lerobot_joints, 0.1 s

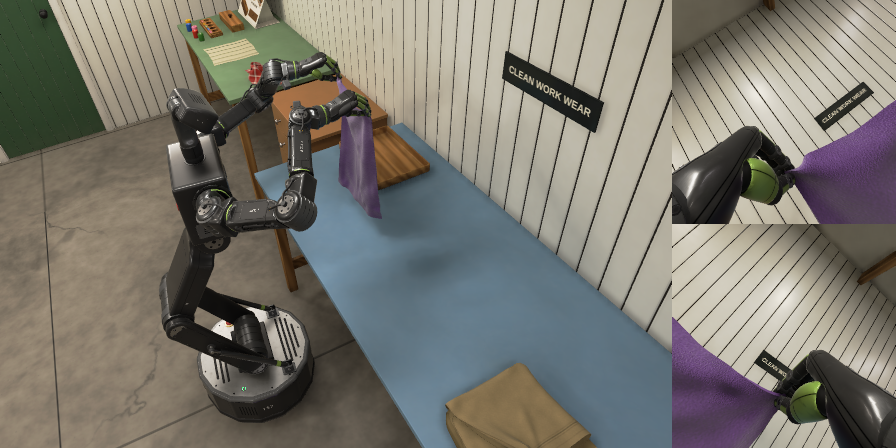R joints 117 45 -80 111 42 -67 67, 561 -127 591, 76 11 -65, 64 9 76, 0, tips 14 40 124, 22 49 125, 3 49 125, -13 47 122, -28 49 110. L joints 92 36 -47 111 33 -82 48, 563 135 591, 76 -9 -64, -64 8 -76, 0, tips 16 -37 124, 21 -50 125, 6 -44 124, -13 -47 122, -28 -49 109. Torso joints 460. Base. Camera 108 -1483 1419, 17 72 -67, 95 -31 -9
{"right_j1.pos": 117.4, "right_j2.pos": 44.7, "right_j3.pos": -79.5, "right_j4.pos": 110.7, "right_j5.pos": 42.3, "right_j6.pos": -67.3, "right_j7.pos": 67.5, "right_grip.pos": 0, "right_thumb_x.pos": 14.3, "right_thumb_y.pos": 40.3, "right_thumb_z.pos": 124.2, "right_index_x.pos": 21.7, "right_index_y.pos": 49.3, "right_index_z.pos": 125.4, "right_middle_x.pos": 3.1, "right_middle_y.pos": 48.8, "right_middle_z.pos": 125.2, "right_ring_x.pos": -12.6, "right_ring_y.pos": 47.1, "right_ring_z.pos": 122.0, "right_little_x.pos": -27.9, "right_little_y.pos": 48.8, "right_little_z.pos": 109.6, "left_j1.pos": 92.3, "left_j2.pos": 36.0, "left_j3.pos": -46.6, "left_j4.pos": 110.9, "left_j5.pos": 32.7, "left_j6.pos": -81.8, "left_j7.pos": 48.4, "left_grip.pos": 0, "left_thumb_x.pos": 16.3, "left_thumb_y.pos": -37.2, "left_thumb_z.pos": 123.6, "left_index_x.pos": 21.2, "left_index_y.pos": -49.8, "left_index_z.pos": 125.4, "left_middle_x.pos": 5.5, "left_middle_y.pos": -44.3, "left_middle_z.pos": 124.1, "left_ring_x.pos": -12.8, "left_ring_y.pos": -46.6, "left_ring_z.pos": 121.8, "left_little_x.pos": -28.0, "left_little_y.pos": -49.1, "left_little_z.pos": 109.4, "t1.pos": 460.3, "forward.pos": 0.0, "left.pos": 0.0, "turn_left.pos": 0.0}

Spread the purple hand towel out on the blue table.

{"right_j1.pos": 117.4, "right_j2.pos": 44.7, "right_j3.pos": -79.5, "right_j4.pos": 110.8, "right_j5.pos": 42.3, "right_j6.pos": -67.3, "right_j7.pos": 67.5, "right_grip.pos": 0, "right_thumb_x.pos": 18.7, "right_thumb_y.pos": 71.4, "right_thumb_z.pos": 108.4, "right_index_x.pos": 18.7, "right_index_y.pos": 30.9, "right_index_z.pos": 116.5, "right_middle_x.pos": 4.7, "right_middle_y.pos": 40.0, "right_middle_z.pos": 120.3, "right_ring_x.pos": -12.6, "right_ring_y.pos": 47.5, "right_ring_z.pos": 122.0, "right_little_x.pos": -27.9, "right_little_y.pos": 48.7, "right_little_z.pos": 109.6, "left_j1.pos": 92.3, "left_j2.pos": 36.0, "left_j3.pos": -46.5, "left_j4.pos": 111.0, "left_j5.pos": 32.7, "left_j6.pos": -81.8, "left_j7.pos": 48.4, "left_grip.pos": 0, "left_thumb_x.pos": 18.6, "left_thumb_y.pos": -65.5, "left_thumb_z.pos": 110.1, "left_index_x.pos": 19.0, "left_index_y.pos": -31.1, "left_index_z.pos": 116.2, "left_middle_x.pos": 5.1, "left_middle_y.pos": -39.3, "left_middle_z.pos": 120.1, "left_ring_x.pos": -12.8, "left_ring_y.pos": -47.3, "left_ring_z.pos": 121.8, "left_little_x.pos": -27.9, "left_little_y.pos": -49.4, "left_little_z.pos": 109.4, "t1.pos": 460.3, "forward.pos": 15.4, "left.pos": -52.5, "turn_left.pos": 2.3}
